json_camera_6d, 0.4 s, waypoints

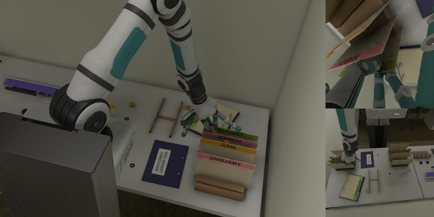R 193 71 1356, 40 70 60, 23 -70 67, 0, tips 0 -8 147, 111 -36 131, 6 6 150, -6 6 151, -109 -35 133. Base. Camera 1135, 2 -72 -69
{"arm": {"position": [0.193, 0.071, 1.356], "rotation": [-0.888, 0.133, 0.439, 0.227, -0.705, 0.672], "gripper": 0.000, "thumb": [0.000, -0.008, 0.147], "index": [0.111, -0.036, 0.131], "middle": [0.006, 0.006, 0.150], "ring": [-0.006, 0.006, 0.151], "little": [-0.109, -0.035, 0.133]}, "base": [0.000, 0.000, 0.000]}

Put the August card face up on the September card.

{"arm": {"position": [0.190, 0.027, 1.315], "rotation": [-0.889, 0.133, 0.439, 0.227, -0.704, 0.672], "gripper": 0.034, "thumb": [0.000, 0.024, 0.120], "index": [0.101, -0.033, 0.140], "middle": [-0.016, -0.023, 0.124], "ring": [0.013, -0.018, 0.121], "little": [-0.100, -0.033, 0.139]}, "base": [0.000, 0.000, 0.000]}
